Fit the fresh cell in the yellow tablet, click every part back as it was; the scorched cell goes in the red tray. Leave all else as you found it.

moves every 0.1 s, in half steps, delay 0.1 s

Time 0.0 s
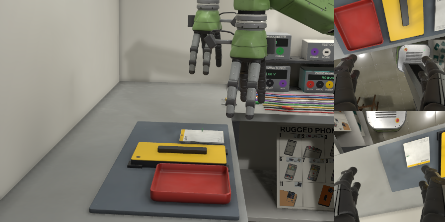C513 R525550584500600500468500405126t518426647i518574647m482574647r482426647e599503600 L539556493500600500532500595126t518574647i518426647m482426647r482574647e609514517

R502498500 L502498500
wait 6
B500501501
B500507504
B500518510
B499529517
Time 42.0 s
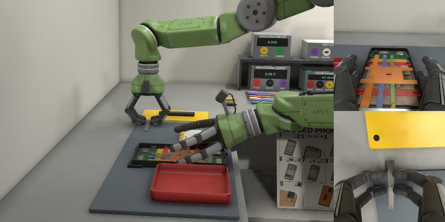C513 R486594592500600500600500492015t518484629i518514628m482515629r482485629e556513567 L508585516406534508508501600126t518574646i518426646m482430648r482571648e601538448

R508506498t500494502i500510503m500508502r500492502 L536502499m500512504
Rt500495502i500508503 Lm500510503r500499500
R504504498 L506502502m500509503
R504498498i500505504r500497502 Lm500508503r500500499
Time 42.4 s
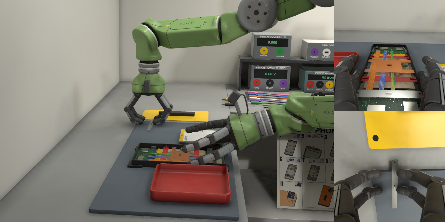C513 R486594592500600500600500492027t518479630i518521629m482522630r482478630e556513566 L513585515406534508509501600126t518574646i518426646m482431648r482573647e603538444

R504492498t500501501i500503502m500501501r500499501 Lm500507502
R504484500t500505498i500496498m500495498r500504498 Lm500507502r500501500
R502484500t500508497i500491496m500491496r500509496 Lm500507502
Ri500490496m500491496r500509496 Lm500506502
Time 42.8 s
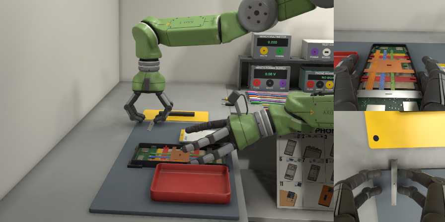C513 R486592592500600500600500492025t518481630i518522630m482521630r482479630e557513566 L513585515406534508509501600126t518574646i518426646m482430648r482574646e603538444

Rt500498501i500500501m500501501r500499501
Rm500504503r500496503 Lm500505501
R502498500 Lm500504501
Lm500503501
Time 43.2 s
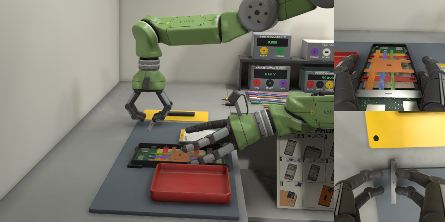C513 R487592592501600500600499492022t518481630i518519630m482519630r482481630e557513566 L513585515406534508509501600126t518574646i518426646m482429648r482574647e603538444

hold
R504496498 Lm500503501
Lm500503501
Lm500502501
hold
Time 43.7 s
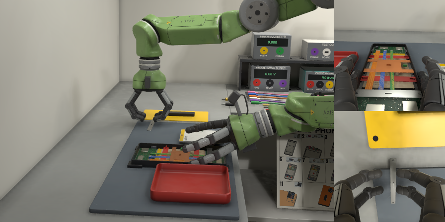C513 R487591592501600500600499492024t518480630i518520630m482520631r482480631e558513566 L514585515406534508509501600126t518574646i518426646m482428647r482574647e603538444

Lm500502501
R502494496t500497500i500503500m500503500r500497500 Lt500496500i500504500m500501500r500497500
R504476486t500491501i500508501m500509500r500491500 Lt500490500i500510500m500499500r500491500
R509460468t500488501i500511500m500512500r500488500 L504498500t500487500i500512500r500488500
R518462428t500491501i500509500m500509500r500491500 Lt500489500i500512500r500489500
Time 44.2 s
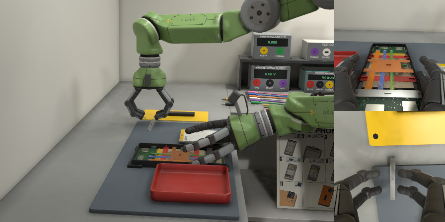C513 R487588591500600500600500492035t518474631i518525631m482525631r482475631e558513565 L514585515406534508508500600117t518567647i518434647m482425646r482568647e603538444

R526472391t500496500 L504500498t500493500i500505500r500503500
R533480369 Lt500498500i500501500m500503501r500498501
R533482363t500500499 Lt500494503i500520502m500525507r500475504
R533484361e539506449 L502500498t500474502i500548495m500555505r500445498e500502500
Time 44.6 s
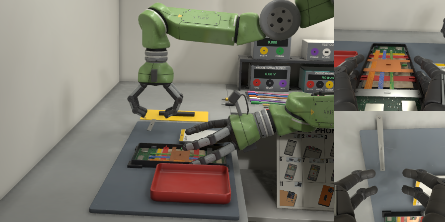C513 R493583568500600500600500492048t518468631i518532631m482532631r482468631e567517556 L514585515406534508508500600100t518558647i518442647m482425646r482567646e603538444

R527486363 Lt500455495i500569478m500582491r500421482
R517490362 Lt500459492i500556476m500585487r500417478
R509496362 Lt500481495i500523491m500580490r500421481
R511504368 Lt500540502i500442514m500514498r500489499
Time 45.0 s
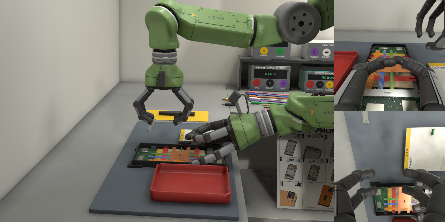C513 R497580540500600501600500492048t518468630i518532631m482532631r482468631e574518546 L514585515406534508508500600000t518516644i518508631m482432648r482566647e603538444

R518512386 Lm500517497r500487499
R540522427 Lt500532500i500447507m500519496r500485499
R555528465 Lm500522498r500481501
R546530489 Lm500524500r500479502
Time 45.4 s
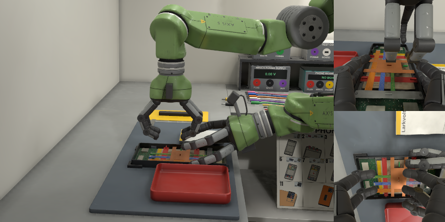C513 R503584520501600501600499492048t518468630i518532631m482532631r482468631e576520539 L513585515406534508509500600090t518555647i518449647m482432642r482568643e603538444

R526524499 Lm500526502r500476503
R510514500 Lm500528503r500474503
Lm500530503r500472503
Lm500533503r500470503
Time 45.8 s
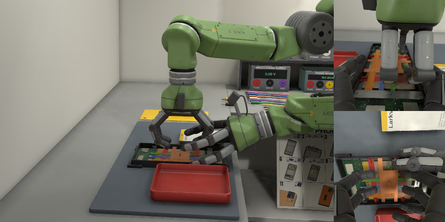C513 R507588519501600500600499492048t518468630i518532631m482532631r482468631e582523539 L513585515406534508508500600097t518557647i518444646m482432642r482568643e603538444

Lm500535503r500468503
R504500500 L506498502m500538503r500465503
R502508500 L504502502m500540503r500463503
R502514500 L504506500m500543503r500461503
R500516500 L502508500m500545503r500460502
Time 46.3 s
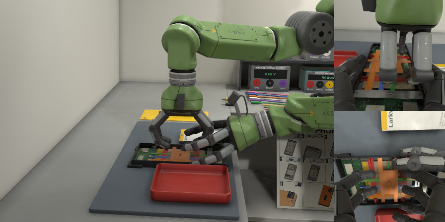C513 R508589519501600500600499492048t518468630i518532631m482532631r482468631e582523539 L513585515406534508508500600097t518557647i518444646m482431642r482567644e603538445

R500516500 L500512500m500548502r500458502
L498516500m500550501r500456501
L498518498m500553501r500454500
Lr500453500
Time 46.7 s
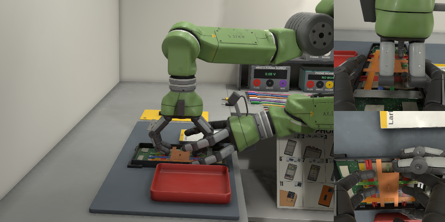C513 R508592519501600500600499492048t518468630i518532631m482532631r482468631e581524539 L513586515406534508508500600097t518557647i518444646m482431643r482566644e603538445

Lm500554500r500451499
Lr500450499
Lr500450499
L498516498
hold
R496502502
hold
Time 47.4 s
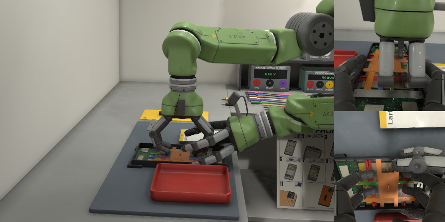C513 R508591519500600500600500492048t518468630i518532631m482532631r482468631e581524539 L513586516406534508508500600097t518557647i518444646m482430643r482566645e603538445

R496502504
hold
hold
hold
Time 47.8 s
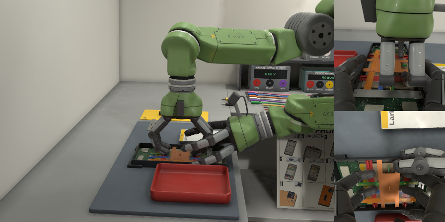C513 R507592519500600500600500492048t518468630i518532631m482532631r482468631e581524539 L513586516406534508508500600097t518557647i518444646m482430643r482566645e603538445

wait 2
R498502500t500503500i500497500m500497500r500503500
Rt500504500i500495500m500495500r500505500
Rt500504500i500495500m500495500r500505500
R500502502t500506500i500495500m500495500r500505500
Ri500495500m500495500r500505500
Ri500495500m500495500r500501500
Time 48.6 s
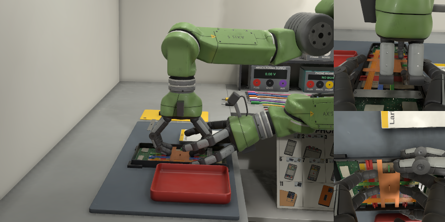C513 R507592519500600500600500492037t518473630i518527630m482527631r482473631e581524539 L513586516406534508508500600097t518557647i518444646m482430643r482566645e603538445

R500500502500500500500t500498499i500499499m500499499r500502499
R500496502t500501499i500496498m500496498r500505498
R498494502t500502498i500496498m500496498r500506497
R498490502t500504498i500495498m500495498r500508498
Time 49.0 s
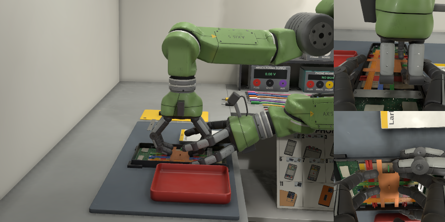C513 R507592519500600500600500492035t518474631i518524630m482524630r482474631e581524539 L513586516406534508508500600097t518557647i518444646m482430643r482566644e603538445

R498486502i500494498m500494498
R498482502
R502488502
R500492502
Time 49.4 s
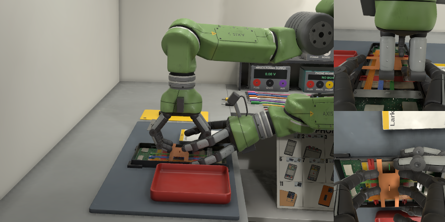C513 R507590519500600500600500492034t518474631i518524631m482524631r482475630e581524539 L513586516406534508508500600097t518557647i518444646m482430643r482566645e603538445

R498492500
R498494500
hold
R498500502
